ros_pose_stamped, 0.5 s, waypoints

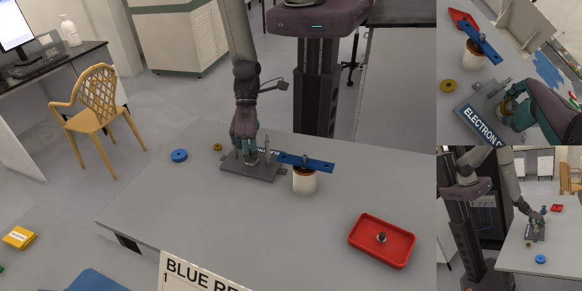R 495 47 52, 0 0 -100, 91 40 0, 31, tips 11 22 124, 25 65 125, 6 71 126, -10 42 57, -22 42 51. Base. Camera 1027 425 578, -58 -56 -60, -60 79 -15
pose: {position: {x: 0.4953, y: 0.0469, z: 0.0521}, orientation: {x: -0.546, y: -0.838, z: 0.000, w: 0.002}}
gripper: {position: 0.0310}
thumb: {thumb_x: 0.0107, thumb_y: 0.0220, thumb_z: 0.1241}
index: {index_x: 0.0252, index_y: 0.0653, index_z: 0.1250}
middle: {middle_x: 0.0063, middle_y: 0.0708, middle_z: 0.1258}
ring: {ring_x: -0.0097, ring_y: 0.0419, ring_z: 0.0565}
little: {little_x: -0.0219, little_y: 0.0420, little_z: 0.0513}
base: {forward: 0.0000, left: 0.0000, turn_left: 0.000}

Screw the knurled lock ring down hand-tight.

pose: {position: {x: 0.4968, y: 0.0433, z: 0.0629}, orientation: {x: -0.559, y: -0.829, z: 0.001, w: 0.001}}
gripper: {position: 0.0682}
thumb: {thumb_x: 0.0132, thumb_y: 0.0003, thumb_z: 0.1233}
index: {index_x: 0.0261, index_y: 0.0916, index_z: 0.1245}
middle: {middle_x: 0.0064, middle_y: 0.0930, middle_z: 0.1250}
ring: {ring_x: -0.0097, ring_y: 0.0409, ring_z: 0.0608}
little: {little_x: -0.0211, little_y: 0.0399, little_z: 0.0562}
base: {forward: 0.0001, left: -0.0002, turn_left: -0.001}
